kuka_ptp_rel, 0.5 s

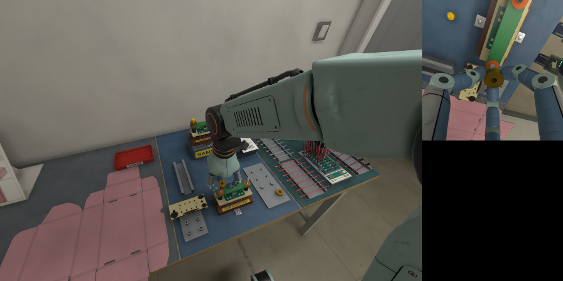R joints -7 -4 119 -2 53 -163, 349 41 141, 1 0 -100, -99 16 -1, 22, tips 0 -18 147, 18 11 146, -15 9 147. Torso joints 153. Base. Camera 61 181 611, 70 -26 -66, -34 -94 0

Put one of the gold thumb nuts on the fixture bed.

PTP_REL {A1 -0.63, A2 0.48, A3 0.18, A4 -0.41, A5 -0.54, A6 0.68}
GRIP(7.2)
